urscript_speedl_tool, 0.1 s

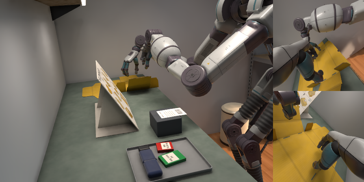R -68 406 1617, -1 100 1, -80 0 -60, 62, tips 21 17 154, 29 100 155, 6 99 154. L 33 321 1461, -26 96 8, 20 14 -97, 39, tips 20 -17 145, 22 -99 146, 8 -54 93. Base. Camera 489, -2 32 95, 100 8 0

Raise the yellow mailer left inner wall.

speedl(in_tool([0.000, 0.000, 0.000, 0.00, 0.00, 0.00]), a=5) # right
rq_move(122) # right
set_thumb([0.000, 0.000, 0.000]) # right
set_index([0.000, 0.000, 0.000]) # right
set_middle([0.000, 0.000, 0.000]) # right
speedl(in_tool([0.037, 0.038, -0.006, -0.37, -0.43, 0.11]), a=5) # left
rq_move(170) # left
set_thumb([0.010, 0.006, 0.001]) # left
set_index([0.000, 0.000, 0.000]) # left
set_middle([0.000, 0.000, 0.000]) # left
set_base([0.000, 0.000, 0.00])
